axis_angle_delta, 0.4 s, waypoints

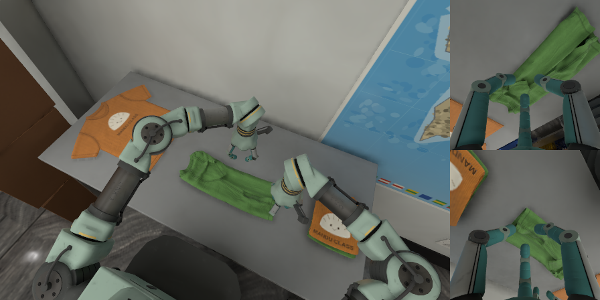R 481 -158 141, 0 0 -100, -26 97 0, 37, tips 0 -26 146, 24 13 147, -23 14 146. L 604 32 141, 0 0 -100, -26 -97 0, 37, tips 0 27 147, 23 -14 147, -23 -14 147. Base. Camera 158 -87 888, 49 21 -85, 43 -90 3

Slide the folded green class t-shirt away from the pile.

right position: 0.0 -0.7 -0.2; rotation: 0.99 0.12 -0.13 0.5; gripper: 3.7; thumb: 0.0 0.0 0.1; index: 0.0 0.0 0.0; middle: -0.1 0.0 0.0
left position: 0.0 -0.7 0.0; rotation: 0.99 0.11 -0.08 0.5; gripper: 3.8; index: 0.0 0.0 0.0; middle: 0.0 0.0 0.0
base: 0.3 -7.7 0.0
